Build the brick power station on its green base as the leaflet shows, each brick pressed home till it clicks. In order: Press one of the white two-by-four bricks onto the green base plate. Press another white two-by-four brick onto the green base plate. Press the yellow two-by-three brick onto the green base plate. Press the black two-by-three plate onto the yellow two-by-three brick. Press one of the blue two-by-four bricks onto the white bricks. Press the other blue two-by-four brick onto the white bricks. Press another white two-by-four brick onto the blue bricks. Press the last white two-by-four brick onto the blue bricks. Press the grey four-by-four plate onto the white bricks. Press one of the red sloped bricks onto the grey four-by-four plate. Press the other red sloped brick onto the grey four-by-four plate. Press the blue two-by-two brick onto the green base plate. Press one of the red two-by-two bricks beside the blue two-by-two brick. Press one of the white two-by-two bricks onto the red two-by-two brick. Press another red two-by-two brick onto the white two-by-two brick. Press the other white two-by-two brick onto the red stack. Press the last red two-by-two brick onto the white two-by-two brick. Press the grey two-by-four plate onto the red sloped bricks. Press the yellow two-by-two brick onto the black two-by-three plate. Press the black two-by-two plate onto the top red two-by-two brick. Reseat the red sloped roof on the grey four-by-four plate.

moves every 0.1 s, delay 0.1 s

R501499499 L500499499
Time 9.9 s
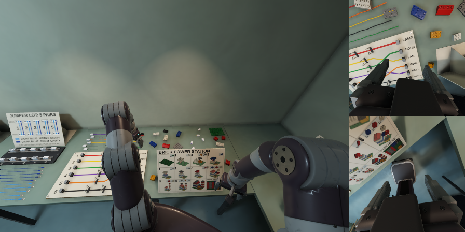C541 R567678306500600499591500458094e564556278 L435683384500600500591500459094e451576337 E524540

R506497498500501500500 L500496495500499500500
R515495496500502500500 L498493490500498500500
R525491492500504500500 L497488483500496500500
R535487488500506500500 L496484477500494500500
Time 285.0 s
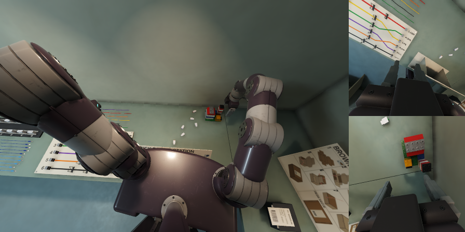C560 R595691368500600500509500600088e579586321 L414637317500600500595500530042e453536280 E512560

hold
hold
hold
hold
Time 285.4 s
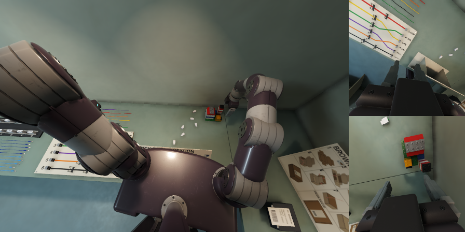C560 R595691368500600500509500600088e579586321 L414637317500600500595500530042e453536280 E512560

done
